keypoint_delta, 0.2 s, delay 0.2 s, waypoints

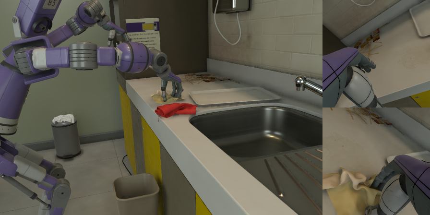R 21 297 1225, -9 99 13, 72 -2 69, 40, tips 15 17 124, 21 73 125, 4 72 125, -12 68 122. L -216 80 1422, 0 100 0, -89 0 -45, 96, tips 15 12 123, 21 -106 124, 4 -106 125, -13 -107 122. Camera 1192, -2 27 96, 100 6 0

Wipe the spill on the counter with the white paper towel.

R502501582496500498503500504t500500500i500501500m500501500r500500500 L500500500
